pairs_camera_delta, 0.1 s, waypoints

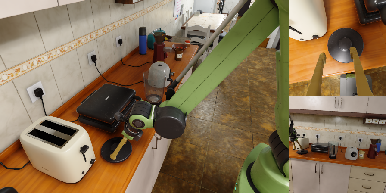R -113 227 808, -40 64 66, 40 -52 75, 76. Camera 728, 0 -82 -57

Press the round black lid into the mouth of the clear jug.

position x=-11 y=-11 z=+34 rotation rx=-0.2 ry=-0.1 rz=+0.1
